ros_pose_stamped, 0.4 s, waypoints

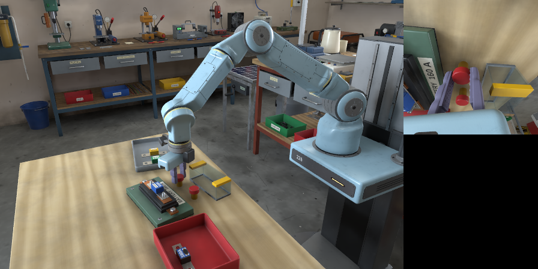R 650 -57 883, -1 0 -100, -89 -46 0, 28. Base. Camera 946 729 1399, -38 -82 -42, -90 43 -2
pose: {position: {x: 0.6502, y: -0.0568, z: 0.8835}, orientation: {x: -0.854, y: 0.521, z: 0.004, w: 0.000}}
gripper: {position: 0.0280}
base: {forward: 0.0000, left: 0.0000, turn_left: 0.000}

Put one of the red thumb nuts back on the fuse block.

pose: {position: {x: 0.6641, y: -0.0536, z: 0.9434}, orientation: {x: -0.872, y: 0.489, z: 0.001, w: 0.001}}
gripper: {position: 0.0000}
base: {forward: 0.0000, left: 0.0001, turn_left: 0.000}
